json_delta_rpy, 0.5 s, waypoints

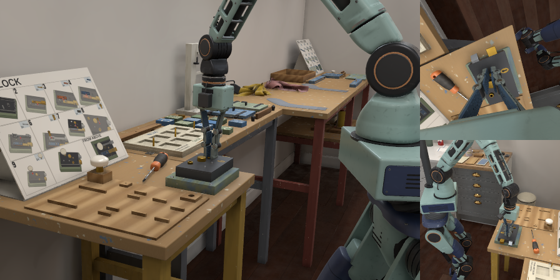R 396 -295 66, 0 0 -100, -85 52 0, 8. Base. Camera 410 1008 429, -1 -97 -25, -100 0 4

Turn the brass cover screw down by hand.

{"arm": {"position": {"x": -4.6, "y": 7.4, "z": -0.1}, "rotation": {"roll": -0.2, "pitch": 0.7, "yaw": -55.2}, "grip": 0.04}}
